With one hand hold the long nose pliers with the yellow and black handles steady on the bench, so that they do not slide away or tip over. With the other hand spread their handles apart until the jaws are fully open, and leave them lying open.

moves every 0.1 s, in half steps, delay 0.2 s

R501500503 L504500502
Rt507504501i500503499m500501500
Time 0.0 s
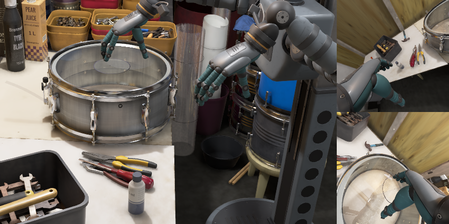C530 R477672631500600500403500478096t515488623i521606624m504606625r487607622l472604602e516640700 L538650535500600500597500523096t515512623i521394624m504394625r487393622l472396602e617638533

Rt537527501i501509496m500509499r500504499
Rt558557487i503525486m500522495r499513495l497504497
R504498502t550582467i505530479m500539482r497528485l494509493
Rt511588453i505530475m500535479r496531480l490516486
Rt486562464i503516485m501522484l491516485
Rt479531482m501509491r498511489l493513487
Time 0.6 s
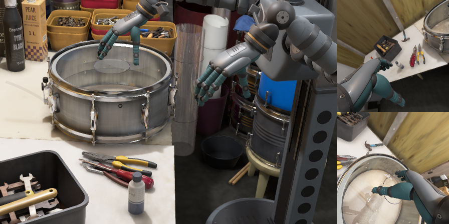C530 R477672630500600500403500478065t579555603i525631610m504638615r486628612l468608600e516640700 L538650535500600500597500523096t515512623i521394624m504394625r487393622l472396602e617638533

Rt487510496i500503496l497505494
Rt492505498l499503496
R508502497t495503499 L498504504500502500500
R520502488499498502500t497502499i500501499 L491512504500504500500
R541504469497496501500i500501499 L477526506501506498500
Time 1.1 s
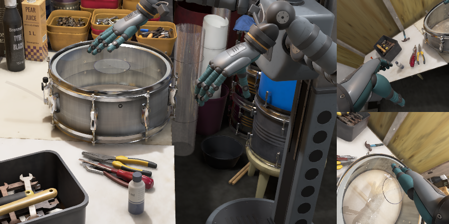C530 R477671630500600500403500478029t557603575i526641600m505653602r483644598l460623586e516640700 L538650535500600500597500522096t515512623i521394624m504394625r487393622l472396602e617638533

R563506449496496503500t502500499 L460540508503512495500
R575508438496496503500i500501498 L452550511503516495500
R579506435496494503500 L451552513502516496500
R577504434495494502500 L451552517502514496500
R575504433495494502500t498501500i500501499 L451554520503514495500
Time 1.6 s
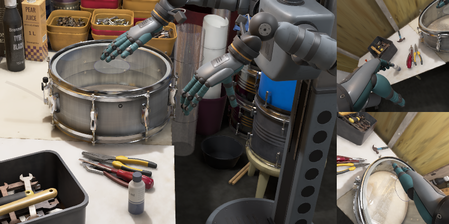C530 R492673618498600498403498474029t558603574i526641600m505653602r483644597l460623585e515640690 L528660537504600502599495512096t515512623i521394624m504394625r487393622l472396602e614626535

R575504431497494501500i500501499 L452554522505516496500
R573506430497494501500e513480428 L452552522504516497500
R569512428495494502500i501502498 L455554526504516497500
R567520427495494502500i501503496e523486426 L456554529502516496500
R558536429495494502500t501499500e527480431 L457554530502516496500
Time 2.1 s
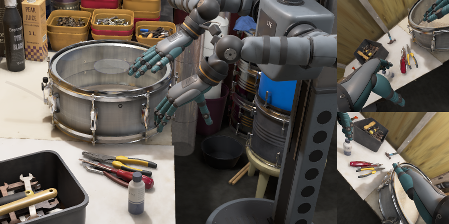C530 R511675598496600494405495469028t556604574i526641600m505653602r483644597l460623585e518637671 L515675542510599504599490498096t515512623i521394624m504394625r487393622l472396602e598619537

R547552432495494502500i500501499 L461554532504516497500
R533570441495494502500t500500501i500500499 L462554534505514496500
R521586450496494503500i500501499e518566453 L464554535503514495500
R509596462495494504500i500501498 L464554538502516496500
R501602471494494503500e515608483 L466554539502516496500
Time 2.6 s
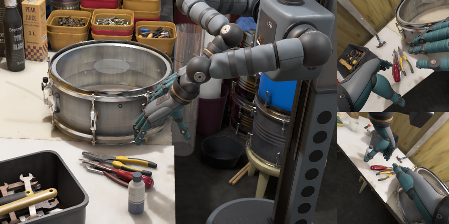C530 R524689579495599490407492464029t556603574i527642599m505653602r483644597l460623585e525642655 L503691550516599505597485483096t515512623i521394624m504394625r487393622l472396602e580621540

R497596480495496502500i500500499e517620498 L472552537503514495500
R493586487495496502500i500499500e519592503 L478544534504512497500
R494566495496496503500i500499500e516558504 L484532526503508499500e461516518
R496544500i500503496e512540504 L491522518501506498500e469504520
R497522501e508524502 L496510512e479502514
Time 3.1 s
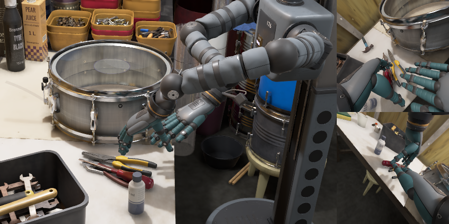C530 R523715571494599486409488460027t556604575i526639602m505653602r483644597l460623585e529665653 L495705559521598506593481469096t515512623i521394624m504394625r487393622l472396602e567628544

hold
hold
hold
L502498501
hold
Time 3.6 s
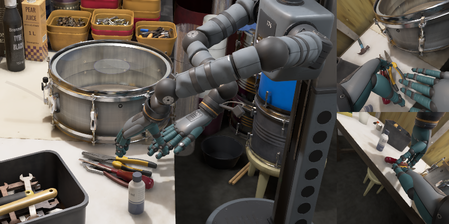C530 R523719571493599486409488459028t556604575i526640601m505653602r483644597l460623585e530668653 L494707561522597505593481468096t515512623i521394624m504394625r487393622l472396602e565627546

R502498505
hold
R501498503
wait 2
R502502501 L503506504
R502506501 L503514504e486502509
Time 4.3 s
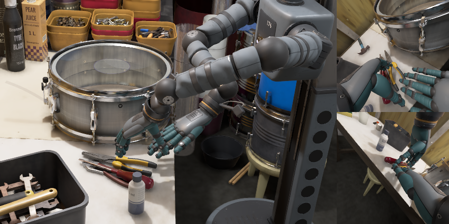C530 R523719571493599486409488460028t556604575i526640601m505653602r483644597l460623585e530668654 L494707561522597505593481468096t515512623i521394624m504394625r487393622l472396602e565627546

R502510501 L503520504e481498515
R501512503 L501520503e481500515
R501512503 L503518504e485504512
R502512501 L504514502e486504510
R502510501 L507512499e490504506
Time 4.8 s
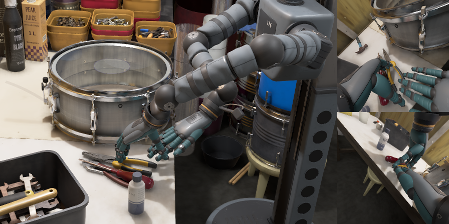C530 R523722571493599486409488460028t556604575i526640601m505653602r483644597l460623585e530669653 L494712561522597505593481468096t515512623i521394624m504394625r487393622l472396602e562627549

R501506503 L508512497e494504503
hold
hold
L504506502
hold
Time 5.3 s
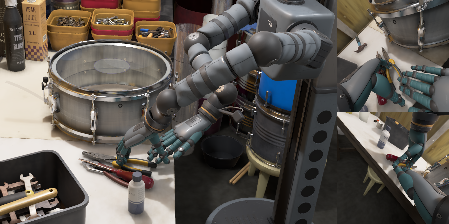C530 R523724571493599486409488460028t556604575i526640601m505653602r483644597l460623585e531670653 L494714560521598505593482467096t515512623i521394624m505394625r488393621l472396602e561626550

R502502501 Lm499499500
R500516500e508520502 L506506501r499501501
R500528500e514532503 L506508501
R503520504e512524504 Lm498499500
R505508512500504500500m499499502
R506504523501510498500m499499502
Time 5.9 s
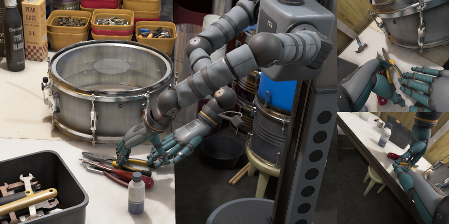C530 R523727571493599485410487459029t556604575i526640601m505656598r483644597l460623585e533675654 L495714560520598505593483467096t515512623i521394624m505394625r488392622l472396602e561626549

R507504531501514498500 Lr499502500
R504502531501518498500m497497505
R503502529501522498500m497496506
R500502525499526497500m496495506 Lm498498500r499502501
R498502521499528497500m496494507 Lm498498499
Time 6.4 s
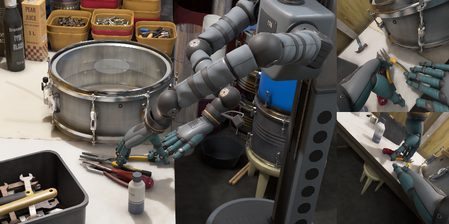C530 R524727577490599486405487472030t556604575i526640601m506657598r483644597l460623585e533676655 L494714560520598505593483467096t515512623i521394624m504394625r487393621l472396602e561627549

R495504518502526496500m495493508
R495506513502524496500m495495505
R496506512502518496500m494491509
R497506510500512496500m493495504 Lr500503501
R499506506501508494500m492492508
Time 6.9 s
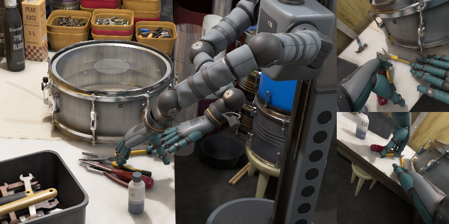C530 R522727580486598488402485491028t556604575i526640601m508654602r483644597l460623585e535677653 L495714560520598505593483467096t515512623i521394624m504394625r487392621l472396602e561627549

R501508507m492497502 Lm499498500r500503502
Rm491497501
Rm490497501
Rm491495502
Rm493495503
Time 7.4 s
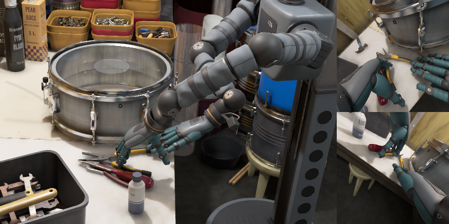C530 R522727580487598489401486493029t556604575i526640601m505655600r483644597l460623585e536677652 L494714560520598505593483467096t515512623i521394624m504394625r488393622l472396602e561627549

R502504510m493494505
R500502518m493494506 Lr500503500
R498502521m493494507 Lm498497500
Rm494494508
Rm497494507
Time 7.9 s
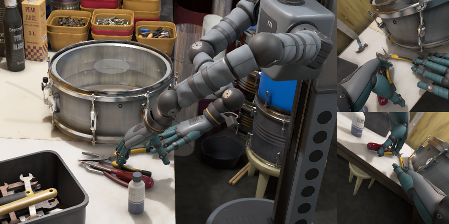C530 R522727582487599489401486493029t556604575i526640601m501654599r483644597l460623585e534677654 L494714560520598505593483467096t515512623i521394624m504394625r487393621l472396602e561626549

Rm504501501 L508508502r500503501
Rm506504498
Lm498497499
Rm503501498
Rm502502498
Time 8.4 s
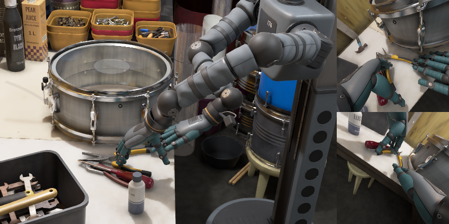C530 R522728583489599489401488494028t556604575i526640601m503653603r483644597l460623585e534677655 L494714560520598505593483467096t515512623i521394624m504394626r487393621l472396602e561626549

Rm502502497
R499500502500504500500i500503496m502500499 Lr501504502
R498500504500510500500m502500499
R500500504500510500500i500503495m501499500
R501500503500508500500i500504495m501499501
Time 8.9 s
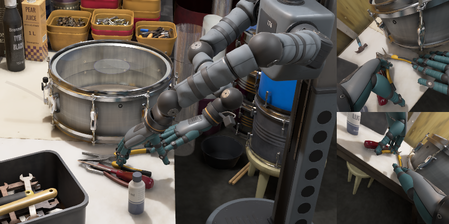C530 R521728583488599490401488498028t556604575i527640601m504654601r483644597l460623585e535677654 L495714560520598505593483467096t515512623i521394624m504393625r487392622l472396602e561626549

Ri500504494m500500501
Rm499500501 Lr501505501
Ri499503494
Ri499503494
Ri499503493
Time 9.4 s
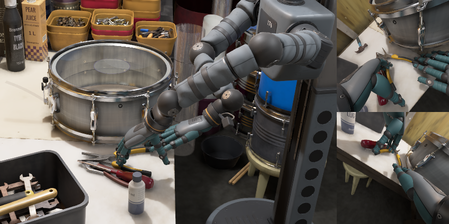C530 R521728583488599490401488501029t556604575i527642599m504653602r483644597l460623585e536678653 L494714560520598505593483467096t515512623i521394624m504394625r487393621l472396602e561626549

R502488501i499503493
R503474499i499502494
R506460497i500499501 L503498504
R509452496i500498504e490470488 L499484506r501505502
R512446495497496501500e486458488 L499462506e507494499
R513442496499492502500i500498504e482452491 L505442503m501500500r500498500e520488488
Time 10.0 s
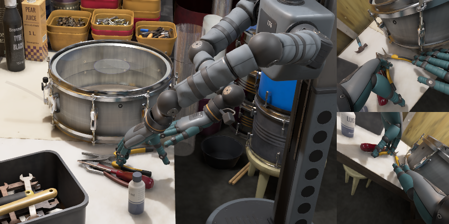C530 R522722582488599490401488501030t556604575i526644594m504653602r483644597l460623585e534673651 L494714560521598505593482467096t515512623i521394624m503393625r488395622l472396602e561626550

R514446498500494500500i500500501e486452493 L513438500m502502501r499496499e526488484
R513454498500494500500e490464493 L516440499e529488483
R507468499e496474495 L515450497e522490489
R504482500e497482496 L513464498m500501500r500499499
R502492501e499490497 L508480502
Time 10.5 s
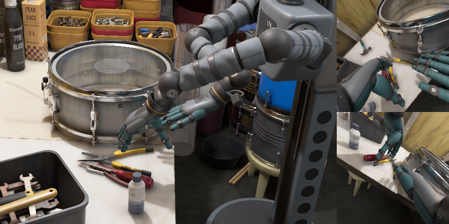C530 R525708581488599489401487496029t556604575i526643597m504653602r483644597l460623585e531663650 L496699560522597505593481468096t515512623i521394624m504393626r487394622l472396602e569621546

hold
hold
L502500501
hold
hold
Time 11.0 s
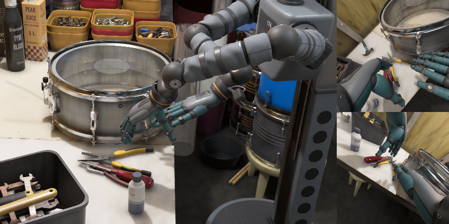C530 R525707580488599489401487496029t556604575i526643597m504653602r483644597l460623585e530661649 L497696560522597505593481468096t515512623i521394624m504394626r487393621l472396602e570620546

L503498504
R503500504 L504498505
hold
hold
hold
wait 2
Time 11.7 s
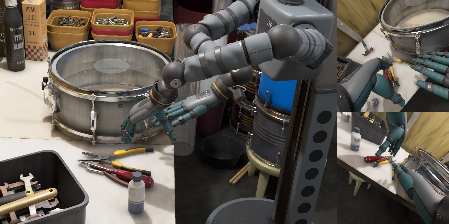C530 R525707580488599489401487496029t556604575i526643597m504653602r483644597l460623585e530661649 L498696560522597505593481468096t515512623i521394624m504394626r487393621l472396602e570620546

hold
hold
hold
hold
hold
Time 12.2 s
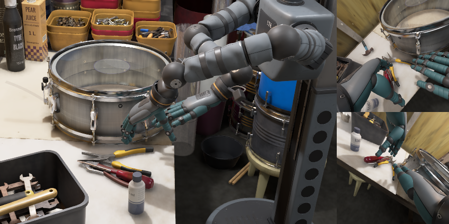C530 R525707580488599489401487496029t556604575i526643597m504653602r483644597l460623585e530661649 L498696560522597505593481468096t515512623i521394624m504394626r487393621l472396602e570620546

done
